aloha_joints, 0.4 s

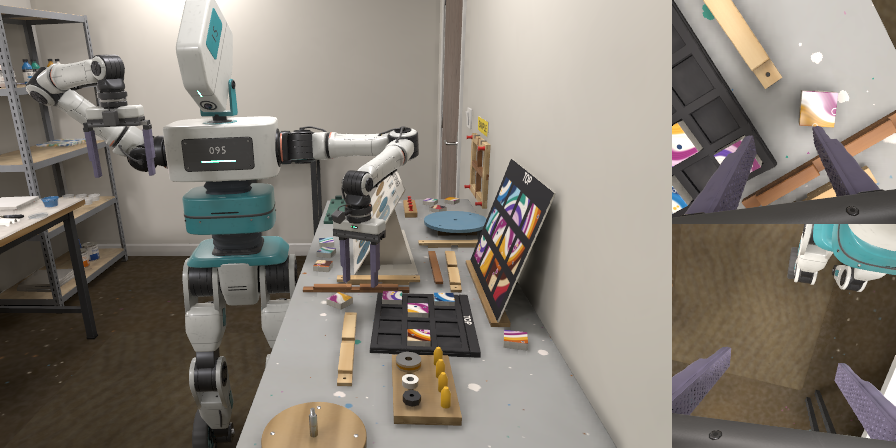R joints -19 133 58 115 -40 96 -123, 306 -212 368, 0 0 -100, 0 100 0, 128. L joints 101 77 -110 112 -92 80 4, 392 389 73, 0 0 -100, -51 -86 -1, 70. Torso joints 388. Base. Camera 1645 315 633, -95 1 -31, 2 100 -4
[1.761, 1.350, -1.919, 1.959, -1.600, 1.403, 0.067, 0.55, -0.337, 2.329, 1.018, 2.005, -0.701, 1.670, -2.144, 1.00, 0.388, 0.000, 0.000, 0.000]

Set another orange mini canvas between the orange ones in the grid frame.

[1.751, 1.255, -1.954, 2.052, -1.619, 1.355, 0.092, 0.55, -0.336, 2.330, 1.019, 2.003, -0.699, 1.671, -2.144, 1.00, 0.387, 0.000, 0.000, 0.000]
